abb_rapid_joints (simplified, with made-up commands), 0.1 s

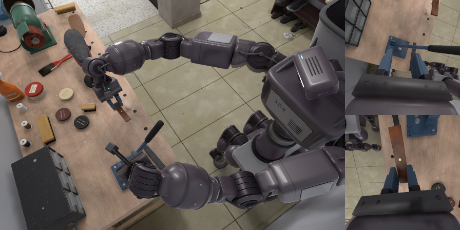R joints 74 65 -36 64 -75 103 -80, 714 -394 1109, -7 48 -88, 99 14 0, 22. L joints 89 1 0 55 46 -96 141, 765 -124 1171, 12 -66 -74, -98 -18 0, 44. Torso joints 205. Camera 734 148 1876, -22 -44 -87, -87 49 -3
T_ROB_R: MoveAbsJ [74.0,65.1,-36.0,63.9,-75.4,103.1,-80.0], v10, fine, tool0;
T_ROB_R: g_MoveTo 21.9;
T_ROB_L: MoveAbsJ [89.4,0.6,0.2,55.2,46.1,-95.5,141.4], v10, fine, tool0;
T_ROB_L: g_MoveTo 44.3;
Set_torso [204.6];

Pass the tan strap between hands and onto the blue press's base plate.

T_ROB_R: MoveAbsJ [76.6,59.8,-36.9,63.1,-75.7,101.1,-76.6], v400, fine, tool0;
T_ROB_R: g_MoveTo 0.0;
T_ROB_L: MoveAbsJ [90.0,0.2,0.1,54.1,45.9,-94.8,141.3], v50, fine, tool0;
